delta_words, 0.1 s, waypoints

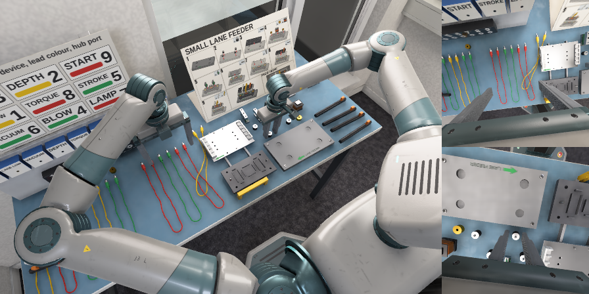R 167 893 615, 1 100 0, -87 0 -50, 36. L -187 690 418, 0 100 0, 87 0 50, 128. Base. Camera 1775, -4 85 52, 100 4 0

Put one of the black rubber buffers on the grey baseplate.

R left 1 tipaway 0 close 36 L right 0 B501501500
